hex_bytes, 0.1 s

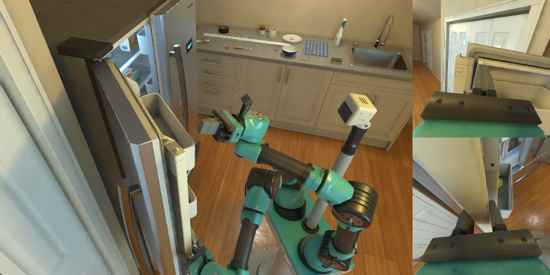R -65 1027 466, -63 38 68, 74 0 68, 32. L -6 493 573, -81 -37 -45, -48 0 88, 0. Camera 2176, 0 68 73, 100 0 0

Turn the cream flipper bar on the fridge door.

80082C801800800800FF5800801800800800800FFF
